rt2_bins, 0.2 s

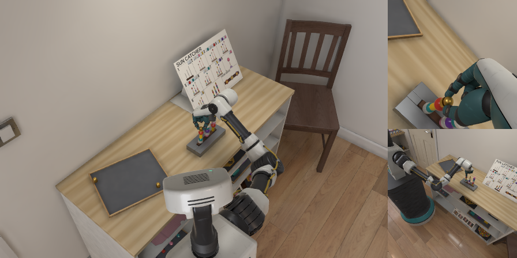R 517 -511 936, 0 0 -100, 95 32 0, 3, tips 12 33 125, 19 58 126, 6 44 70, -10 40 62, -21 40 57. Base. Camera -227 303 2063, 48 -50 -72, -72 -70 0

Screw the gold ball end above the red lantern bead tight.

0 128 128 128 128 128 128 255 129 128 128 128 128 128 128 128 128 128 128 128 128 128 128 128 128 128
